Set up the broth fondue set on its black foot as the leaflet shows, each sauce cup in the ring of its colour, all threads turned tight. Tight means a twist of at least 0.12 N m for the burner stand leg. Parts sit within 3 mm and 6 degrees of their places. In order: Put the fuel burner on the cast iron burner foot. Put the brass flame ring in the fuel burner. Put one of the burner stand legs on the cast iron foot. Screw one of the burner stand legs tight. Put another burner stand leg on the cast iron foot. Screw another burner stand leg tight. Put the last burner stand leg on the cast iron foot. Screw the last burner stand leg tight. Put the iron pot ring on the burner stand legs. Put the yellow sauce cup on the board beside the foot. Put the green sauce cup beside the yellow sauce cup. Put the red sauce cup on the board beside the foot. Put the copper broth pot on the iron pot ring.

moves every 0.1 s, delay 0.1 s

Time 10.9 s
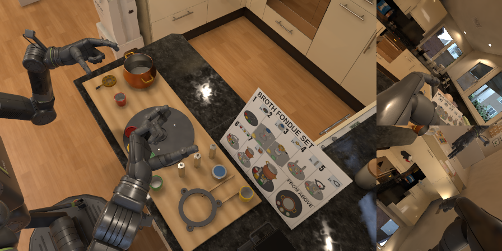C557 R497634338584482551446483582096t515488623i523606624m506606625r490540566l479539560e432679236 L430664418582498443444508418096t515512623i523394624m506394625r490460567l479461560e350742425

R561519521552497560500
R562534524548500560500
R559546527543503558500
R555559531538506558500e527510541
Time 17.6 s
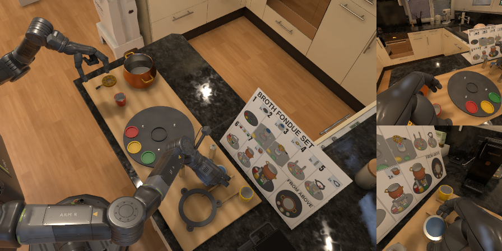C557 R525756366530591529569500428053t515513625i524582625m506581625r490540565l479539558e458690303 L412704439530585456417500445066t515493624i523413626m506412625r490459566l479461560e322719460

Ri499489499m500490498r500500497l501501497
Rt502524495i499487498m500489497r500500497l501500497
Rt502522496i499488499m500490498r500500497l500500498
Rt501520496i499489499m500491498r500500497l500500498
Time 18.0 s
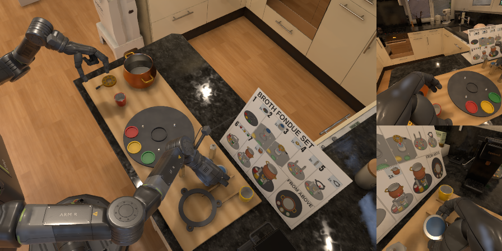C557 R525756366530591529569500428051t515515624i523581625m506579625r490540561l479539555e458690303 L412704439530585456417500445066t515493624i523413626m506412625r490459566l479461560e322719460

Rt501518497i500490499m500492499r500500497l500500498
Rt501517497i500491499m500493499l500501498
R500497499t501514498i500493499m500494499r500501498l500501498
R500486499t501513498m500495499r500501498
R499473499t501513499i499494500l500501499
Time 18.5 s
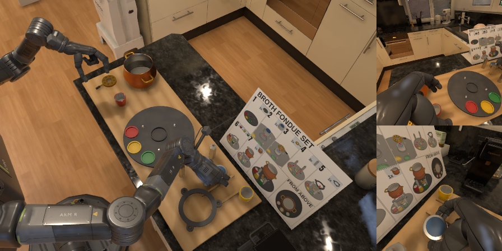C557 R526756366530591529569500428051t515514624i524581625m506579625r490540558l479540552e458690303 L412704439530585456417500445066t515493624i523413626m506412625r490459566l479461560e322719460

R499458499t501512499r499501499l500501499e503478493
R498448500e503473494 L499499499
R498442500t501513498r499501499e502472494
R496445502e501476497
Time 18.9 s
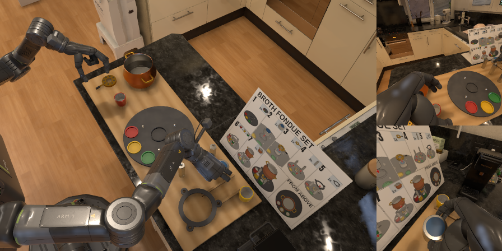C557 R525738366530591529569500428052t515514624i524581626m506579625r490541557l478541551e459680300 L412704439530585456417500445066t515493624i523413626m506412625r490459566l479461560e322719460

R486456510500497500500t502514498i499493499r500502499e501480499
R473469519500493500500
R462488525500488500500
R457503529500485500500
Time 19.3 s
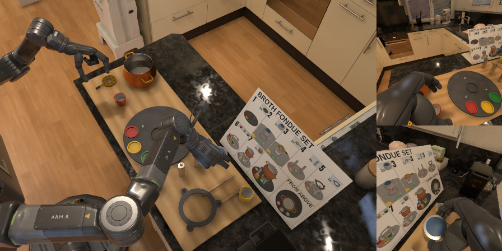C557 R518723371528591531574500432051t515514624i523582625m506580625r490543556l478542551e459674299 L412705439529585456417500445066t515493624i523413626m506412625r490459566l479461560e322719460

R456514530500484500500e500506504
R456516531500484500500m500494499e500504509
R457515530500485500500
R457514530500484500500t501514498
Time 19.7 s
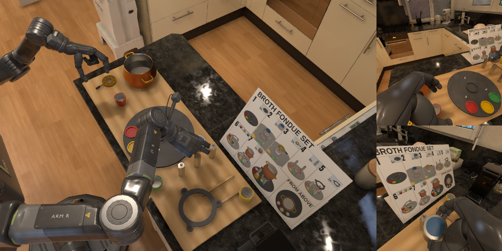C557 R500728384521591536587500450051t515514624i523581625m506579625r490543556l478542551e459676302 L412705439530585456417500445066t515493624i523413626m506412625r490459566l479461560e322719460

R456514531501484500500
R456514531500484500500e498508517
R457514530500484501500e498506519 Le501501499
R458516529500484501500e497506521
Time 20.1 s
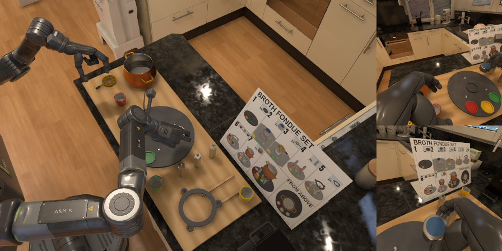C557 R482734397513591540596499471051t515514624i523582625m506579625r490543556l478542551e459679308 L412704439530585456417500445066t515493624i523413626m506412625r490459566l479461560e321718460

R462522526500487500500e497511518
R468524522501489500500
R480526513
R492521504500498500500
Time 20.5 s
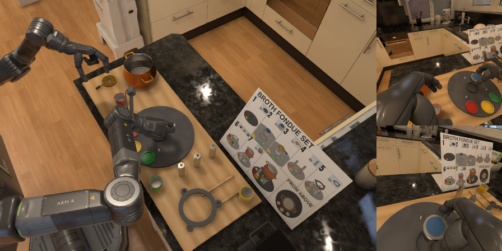C557 R467744407505591542599500488051t515514624i523582625m506579625r490543556l478542551e457685315 L412705440530585456417500445066t515493624i523413626m506412625r490459566l479461560e322719460

R498512499500499500500
hold
R500499498
hold
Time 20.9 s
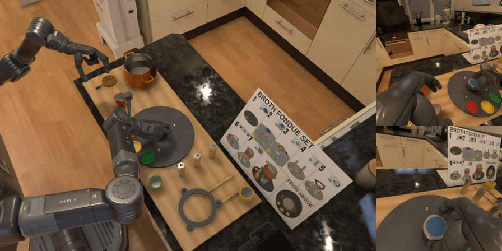C557 R467749408504591542599500489051t515514624i523582625m506580625r490543556l478542551e457687316 L412705439530585456417500445066t515493624i523413626m506412625r490459566l479461560e322719460

hold
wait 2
R501498498
hold
hold
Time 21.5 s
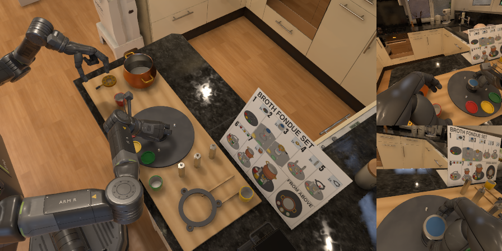C557 R467749408504591542599500489051t515514624i523582625m506580625r490543556l478542551e457687315 L412705439530585456417500445066t515493624i523413626m506412625r490459566l479461560e322719460

hold
R499501498500500499500
R499503497499500499500
R499506498
R499508499
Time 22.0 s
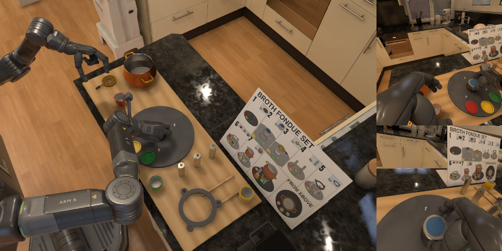C557 R467750408505591541599499489051t515514624i523582625m506580625r490543556l478542551e457688316 L412705439530585456417500445066t515493624i523413626m506412625r490459566l479461560e322719460

R499509499t500513499
R500507498
R500504498
Rt501510499i500495500m500496499
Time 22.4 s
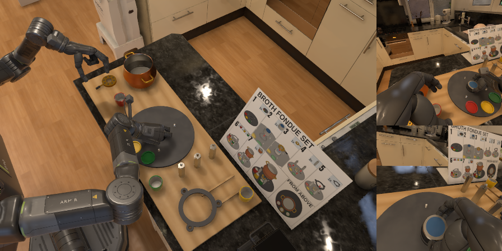C557 R467753408505591541599499489051t515514624i523581625m506579625r490543556l478542551e456690316 L412705440530585456417500445066t515493624i523413626m506412625r490459566l479461560e322719460

Rt500503500i500498500m500498500
Rt500499500i500501500m500501500
Rt500499500i500501500m500501500
Rt500498500i500502500m500502500
Rt500498500i500502500m500503500
Rt500494500i500505500m500506500r500499501l500499501
Rt500492500i500506500m500507500r500499502l501498503
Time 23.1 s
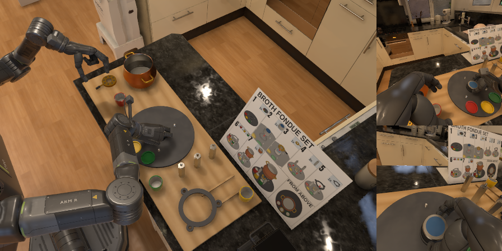C557 R467754407505591541599499489059t515510625i524585625m506584625r490543556l478541551e456690316 L412705440530585456417500445066t515493624i523413626m506412625r490459566l479461560e322719460

Rt500494500i500504500r500498506l501498505
Rr500499504
Rr500499507
Rr500499505l500500502
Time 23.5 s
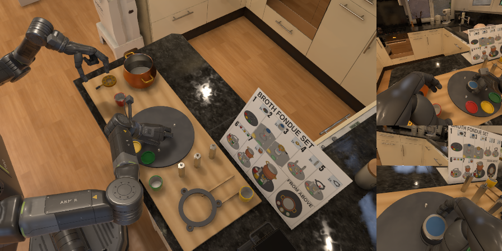C557 R467754407505591541599499489070t515504625i524589625m506589625r490541562l479539556e456690316 L412705439530585456417500445066t515493624i523413626m506412625r490459566l479461560e322719460

Rr500499503
Rr500500502l500500502
Rr500500501
Rl500500502
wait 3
L500500498501502501500
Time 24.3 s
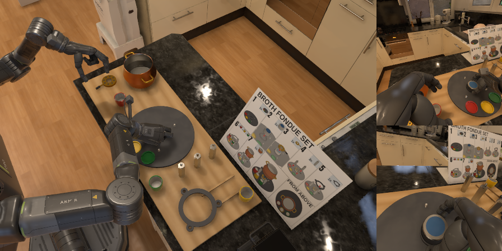C557 R467754407505591541599499489070t515504625i524589625m506589625r490540566l478539559e456690316 L412705439530585456417500445066t515493624i523413626m506412625r490459566l479461560e322719460

L501503496502505502500
Rl501500500 L502506494504509504500e503494503
L503509492505513505500e504491504
L504512492506517506500e505489506
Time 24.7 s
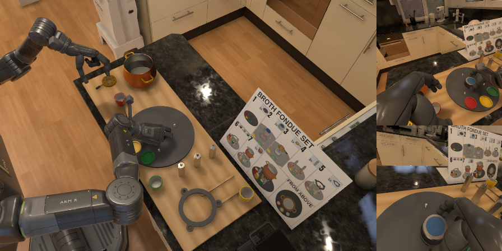C557 R467754407505591541599499489070t515504625i524589625m506589625r490540566l479539559e456690316 L412707438520588457411498455066t515493624i523413626m506412625r490459566l479461560e323717461

Re500497502 L503515491507521506500e506488506
L502516492508524506500e506485507
L501517493508526506500e507483507
L500519496507528507500e507482507
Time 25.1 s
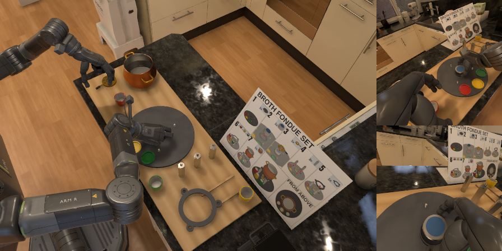C557 R467754407505591541599499489070t515504625i524589625m506589625r490540566l479539559e456689316 L413715435498593463401492486066t515493624i523413626m506412625r490459566l479461560e326711464

L499519499507529506500e507480507
L498519503506529505500e506478508
L497519507504529503500e505477508
L497518511503528502500e504477507
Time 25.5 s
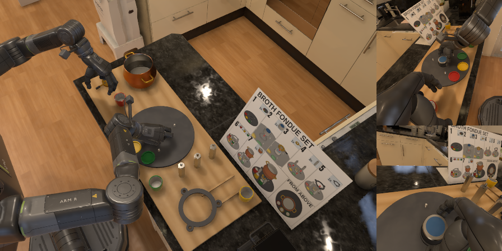C557 R467754407505591541599499489070t515504625i524589625m506589625r490540566l479539559e456689316 L412723437478595476405484526066t515493624i523413626m506412625r490459566l479461560e328703467

L496516516502527500500e503477506
L496514520501525498500e502476506
L495513525500523496500e499475506
L495511528500520495500e499475505
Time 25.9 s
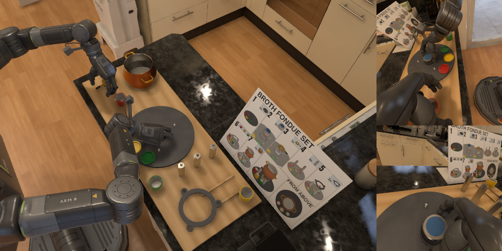C557 R467754407505591541599499489070t515504625i524589625m506589625r490540566l479539559e456689316 L410730446473595486420485558066t515493624i523413626m506412625r490459566l479461560e329693469

L495508531500517493500e500477504
L495506533501515492500e498479503
L494504534501513491500e498480503
L494501534502510491500e497482502
